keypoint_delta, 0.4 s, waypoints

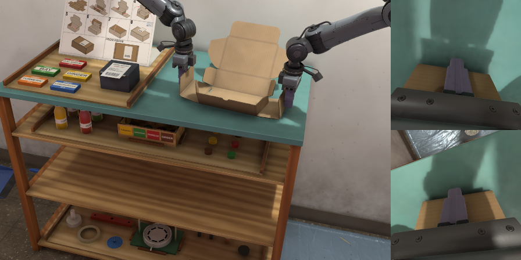R 354 821 1430, 0 100 0, -38 0 -93, 0. L -28 822 1584, -1 100 0, 37 0 93, 0. Base. Camera 860, 1 55 83, 100 -2 0

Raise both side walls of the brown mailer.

R502526500501500505497500496 L498525501504501503501501495 B500500500
